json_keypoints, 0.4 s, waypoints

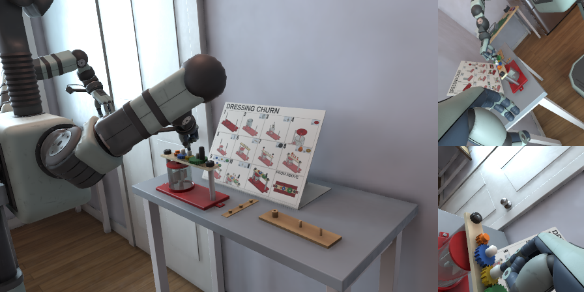R 472 -57 165, 22 18 -96, 73 62 28, 0, tips 18 37 67, 14 43 105, 5 37 63, -8 33 55. L 414 377 230, 1 0 -100, -17 99 0, 25, tips 13 -20 104, 20 -58 105, 5 -58 105, -8 -34 55. Base. Camera -184 -902 469, 66 70 -27, 72 -69 -7
{"right": {"points": [446.3, -78.4, 279.9, 465.0, -63.1, 161.9, 479.7, -50.7, 167.5], "thumb": [17.6, 36.8, 67.4], "index": [14.0, 42.6, 105.4], "middle": [5.0, 36.6, 62.8], "ring": [-8.4, 33.4, 55.3]}, "left": {"points": [412.7, 376.9, 349.5, 410.3, 398.6, 229.4, 417.8, 354.4, 229.7], "thumb": [12.8, -20.4, 104.5], "index": [19.9, -57.7, 105.1], "middle": [5.1, -58.2, 105.4], "ring": [-8.2, -33.8, 55.3]}, "base": [0.0, 0.0, 0.000]}

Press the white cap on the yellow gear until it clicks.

{"right": {"points": [445.9, -80.8, 261.9, 462.9, -66.3, 143.6, 477.7, -53.8, 148.9], "thumb": [18.4, 36.8, 67.6], "index": [14.2, 40.4, 105.0], "middle": [5.0, 36.3, 63.0], "ring": [-8.5, 33.5, 56.0]}, "left": {"points": [414.2, 377.4, 348.3, 411.6, 399.1, 228.2, 419.1, 355.0, 228.4], "thumb": [12.1, -20.5, 104.5], "index": [19.9, -57.1, 105.0], "ring": [-8.2, -33.4, 55.7]}, "base": [0.3, -0.3, 0.000]}
